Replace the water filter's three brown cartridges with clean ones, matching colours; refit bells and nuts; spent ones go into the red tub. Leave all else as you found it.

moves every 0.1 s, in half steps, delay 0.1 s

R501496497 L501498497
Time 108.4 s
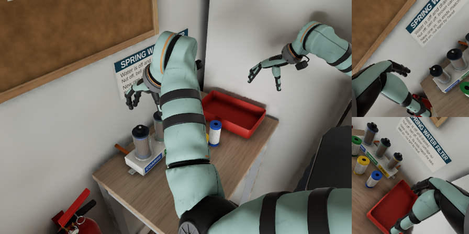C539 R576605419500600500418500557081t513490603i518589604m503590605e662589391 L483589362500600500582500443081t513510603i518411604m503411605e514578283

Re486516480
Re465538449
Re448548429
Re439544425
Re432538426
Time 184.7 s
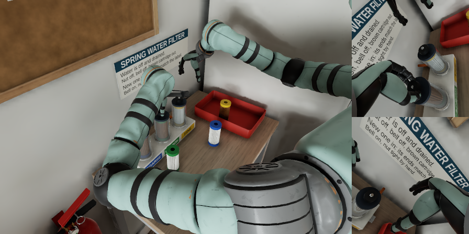C539 R513609442500600501428499569076t512495604i518583605m504583605e599594419 L487625409501600500535499406021t513477603i518444604m503443604e472603321

L503496500500404503500i499516495
L501490498500428503500
L502484497502452501500
L502476497500464500500
L501466496499474502500
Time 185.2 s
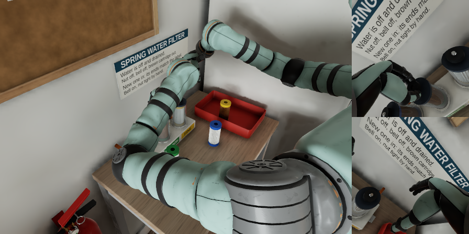C539 R513609442500600500428500569076t512495604i518583605m504583605e599594419 L487623409500600501587500450021t514477604i517444605m504444604e479602332

L492460484499492502500
R499498494500498500500 L480460467500508500500e467472474
R486504476500492500500 L464474449500520500500e453484443
R469510456500486500500 L453490436498530499500e457510421
R456514439500480500500 L448500427498534499500t500477492e461524407
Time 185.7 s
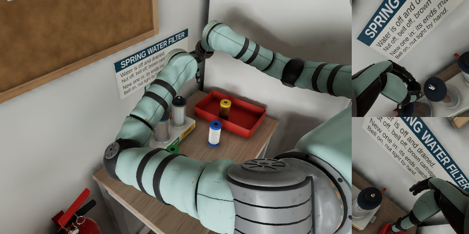C539 R511611439500600500425500566076t512495604i518583605m504583605e596595417 L481616401500600500585500448021t513477604i517444605m504444604e470599322

R447518428500476500500 L445502424500534500500
R446522426498474499500 L445502424500536500500
R446520426500474500500 L446500426498536499500
R448520427499474502500 L447504428497534500500
R451522429499476502500 L450512431499532502500e501516407
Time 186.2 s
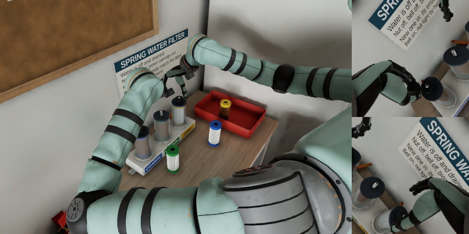C539 R495617420501600500412501547076t512495604i518583605m504583605e585596410 L465617381500600500563500422021t512477604i517445605m504443604e463602293

R460520441499480502500 L460542444500526500500e516534424
R470514457499484502500 L472572461500520500500e527546442
R486506476 L484590478499512502500e533552460
L493598487499506502500e535554474
L497602490500504500500
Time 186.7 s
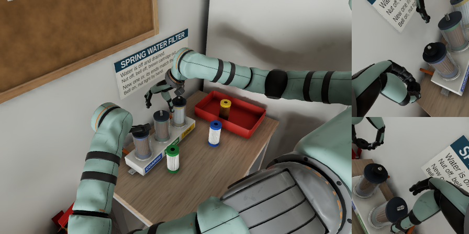C539 R486621408500600500406501534076t512495604i518583605m504583605e580597404 L456635370500600500547500412021t511477604i517445605m504443604e470614277

L497600490500504500500t503476491
L497582490499504502500
L499562492
L501534496502502501500
hold
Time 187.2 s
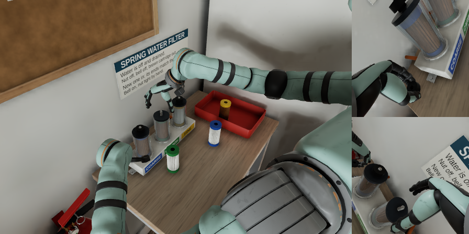C539 R486621408500600499406500534076t512495604i518583605m504583605e580597405 L455658367500600500544500410021t511477604i517445605m504443605e476622274

L504496501500500500500
hold
hold
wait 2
R504498501 L503494500
L504494501t504477491
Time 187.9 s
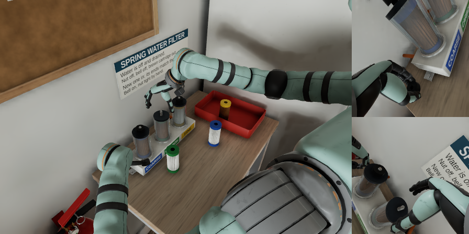C539 R486621408500600499406500534076t512495604i518583605m504583605e580597405 L455658367500600500544500410021t511477604i517445605m504443605e476622274

hold
R503496500
hold
hold
R503536500t500506500i500495500m500495500
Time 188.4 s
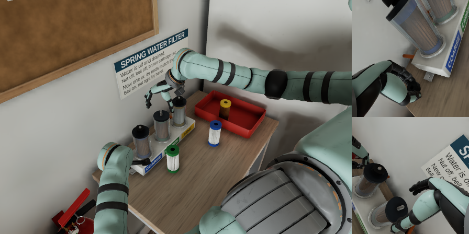C539 R486621408500600499406500534076t512495604i518583605m504583605e580597405 L455658368500600500544500410020t513477604i517445605m504444604e476622274

R503570500502500501500t500511500i500489500m500489500
R503564500t500511500i500489500m500488500
R503540500t500510500i500490500m500489500
R504520498t500504500i500499500m500501500
R504510498t501513500i500495500m500500499
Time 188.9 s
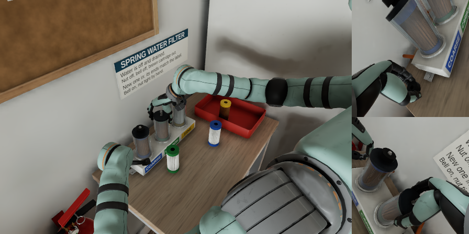C539 R486635409500600500406500534054t513505605i518571606m504571605e582603403 L455658368500600500544500410020t513477604i517445605m504444604e476622274

R503504500t501524498i500488499m500496499
Rt502525497i499486499m500494499
Rt502528495i499482498m500490499
R502494501i499482497
R502468501
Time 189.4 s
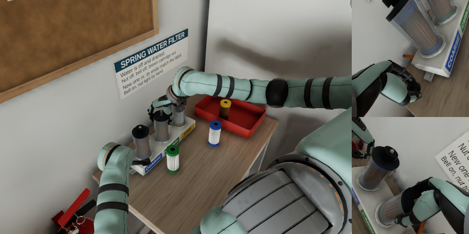C539 R486636408500600500406500534051t513507605i518570606m503571605e582603402 L455658368500600500544500410020t513477604i517445605m504444604e476622274

R502436501e493466512
R503408500t501529494
R504394498
R504390498
R507394498
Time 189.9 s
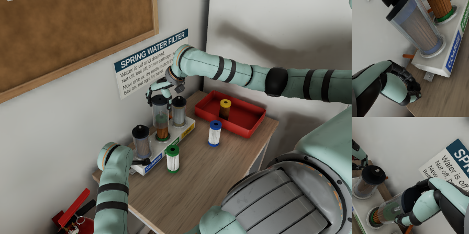C539 R486613409500600500406500535050t513508605i518570605m503571605e579592406 L455658368500600500544500410020t513477604i517445605m504444605e476622274

R523414490500502500500t500527495e503446522
R545440481500506500500e522462534
R565478475500510500500t500525496i500484498
R574516469500510500500t501524496
R564554473500508497500t501523496i500485498
